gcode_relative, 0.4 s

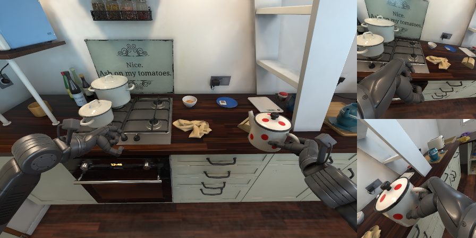R 433 -393 181, 85 28 -45, 33 -94 5, 20, tips 15 2 126, 21 42 62, 6 33 89, -12 65 121, -34 78 112. L 409 197 187, 16 -72 -68, -98 -21 -1, 26, tips 16 -19 106, 16 -76 107, 6 -43 74, -10 -40 66, -21 -39 59. Base. Head 0 38. Camera 78 1 561, 79 0 -62, 0 -100 0

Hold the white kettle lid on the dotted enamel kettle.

T1 G91 G1 X0.5 Y0.1 Z-0.2 A0.0 B0.0 C0.0 S5.7
T2 G91 G1 X0.5 Y0.1 Z-0.2 A0.0 B0.0 C0.0 S25.5
M100 (base) 12.8 -71.8 -1.2
